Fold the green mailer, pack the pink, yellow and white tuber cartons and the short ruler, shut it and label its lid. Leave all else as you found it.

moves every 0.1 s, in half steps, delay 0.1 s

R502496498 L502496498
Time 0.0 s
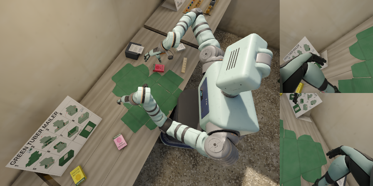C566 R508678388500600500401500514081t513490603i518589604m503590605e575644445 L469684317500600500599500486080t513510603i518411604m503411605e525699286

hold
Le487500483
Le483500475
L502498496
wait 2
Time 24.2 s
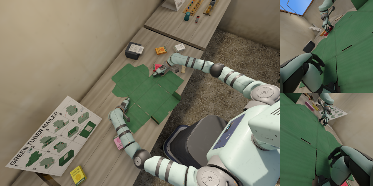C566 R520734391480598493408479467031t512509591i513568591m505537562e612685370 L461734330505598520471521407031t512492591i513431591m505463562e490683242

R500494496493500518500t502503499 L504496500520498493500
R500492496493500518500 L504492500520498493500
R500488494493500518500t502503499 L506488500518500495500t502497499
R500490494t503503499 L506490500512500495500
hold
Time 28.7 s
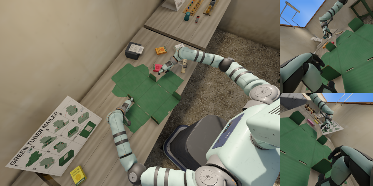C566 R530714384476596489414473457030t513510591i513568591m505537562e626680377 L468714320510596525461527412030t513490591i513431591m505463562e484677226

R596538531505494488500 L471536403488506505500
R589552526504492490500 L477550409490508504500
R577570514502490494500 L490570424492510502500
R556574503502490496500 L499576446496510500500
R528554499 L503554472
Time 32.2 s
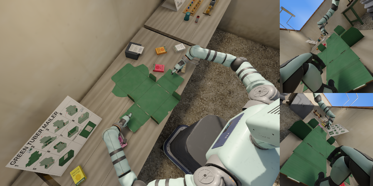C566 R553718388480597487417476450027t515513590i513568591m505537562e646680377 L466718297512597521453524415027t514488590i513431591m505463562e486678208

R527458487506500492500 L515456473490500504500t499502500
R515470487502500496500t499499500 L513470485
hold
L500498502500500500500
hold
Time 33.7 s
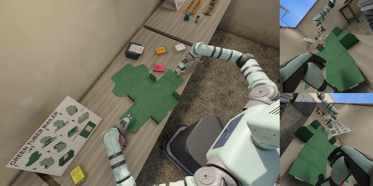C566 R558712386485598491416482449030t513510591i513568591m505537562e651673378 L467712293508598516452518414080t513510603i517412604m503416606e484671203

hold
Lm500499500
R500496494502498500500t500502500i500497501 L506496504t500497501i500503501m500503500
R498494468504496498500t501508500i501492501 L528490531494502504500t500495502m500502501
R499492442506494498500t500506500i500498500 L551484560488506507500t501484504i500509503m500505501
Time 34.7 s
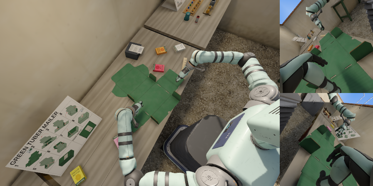C566 R556710366489599499420490441018t513518590i514559592m505537563e651671379 L485708314501600502446502416071t513501606i517419606m503415605e481669221

R496492428508490498500t501505499i501493498m500500499 L565510567498502502500
R496492428508490498500t500501500i500499500m500500499 L567516565
R499496430506492496500t501503499i501497499 L565522563
R497510440506494496500t500499501i499503501m500500501 L559534559
R498526454504494498500m500500501 L553548551
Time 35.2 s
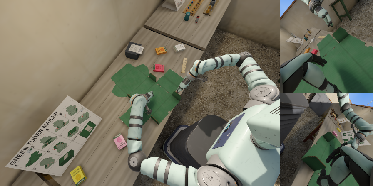C566 R555710348492600506424498435012t514522590i515556591m505537562e646671380 L502713332500600500444500417079t513506604i518414605m504415606e485672240

R498538466502496500500 L540566536
R501542476502498500500i500501500 L525578521
R501538486 L512568507
R500530494 L502546500
R500516498 L500522496
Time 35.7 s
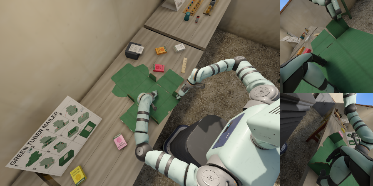C566 R555720341493599507426499433014t514520591i514558592m505536562e643678377 L510731340500600500444500417079t513507604i518414605m504415605e492682249

hold
L498512498
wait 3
Lt500499500m499499501
hold
R498498502
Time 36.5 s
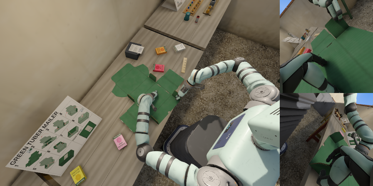C566 R555722341493599508426500433014t514520591i514558592m505537563e643680377 L510731341500600502444502417080t513507604i518414605m504415605e493683249

Lt500498501
hold
Lm499498501
hold
Rt501505500i501495500
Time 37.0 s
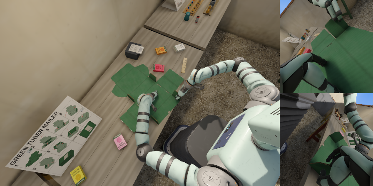C566 R555722341493599508426500433014t514520591i514558592m505537563e643680377 L510731341500600502444502417079t513507604i518414605m504415605e493683249

Lt500498501m499498502
Ri501495500
Ri500495500
Rt500502500i500495500 Lm498498501
Ri500495500
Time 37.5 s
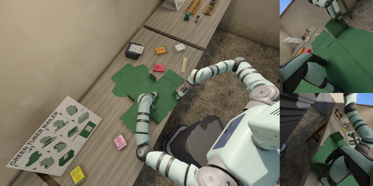C566 R555722341493599508426500433006t515525591i515552592m505537563e643680377 L510731340500600503444502417079t513506604i518414605m504415606e493683249

Rt500502500i501495500
Rt500503500i501495500 Lm498497501
Ri501495500
Rt500504499i500495499
Rt500500499i500499499
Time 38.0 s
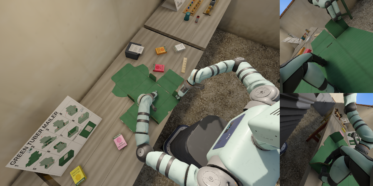C566 R555722341493599508426500433000t515528591i516544592m505537563e643680377 L510731340501600503444502417079t513507604i518414605m503415606e493683249

Rt500502498i500499498m500500499 Lm498497500
Rt501505497i501497497m500500497
Rt501508496i501494497
Rm500500497
Rm500500497
R498494502t501508497i501494497
R494490504m500500497
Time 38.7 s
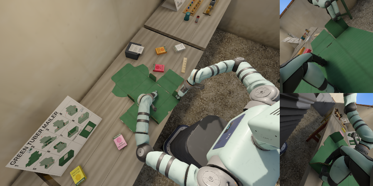C566 R555722341493599508426500433000t515530590i516542590m505537559e643680377 L510731340500600502444502417079t513507604i518414605m503415605e493683249

R489486511 Lt500498501
R483482517
R475480523m500500498 Lm499498501
R469480530
R468480532t500509496i500493496m500500498 L498512494496500500500t500497501i500501500m502503501
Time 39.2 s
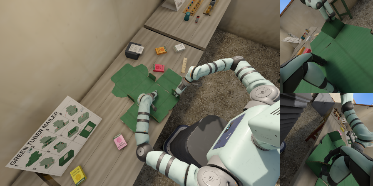C566 R550718346493599507426500433000t516530591i518542591m505537556e640678378 L510731341500600502445502417080t512505605i517414605m501411605e493683249

R468486532 Lt501493501i500504501m502506501
R466494532m500500498 Lt501488502i500508502m503508501
R464502532 Lt501487502m503509501
R466510532 Lt501489502
R468518532 Lt501491502
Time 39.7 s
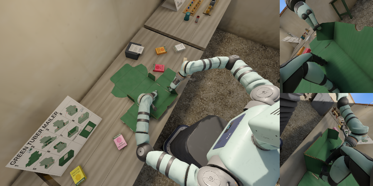C566 R541717354493599507426499433000t515531591i516542591m505538553e632676379 L510731341500600502445501417074t511501605i517418606m502411604e493683250

R473522527 Lt501492502i500504501m501507501
R479524521 Lt501493501
R485524517 Li500503500m501505501
R489522513 Lt502493501i500502500
R492522506 Lt502493501
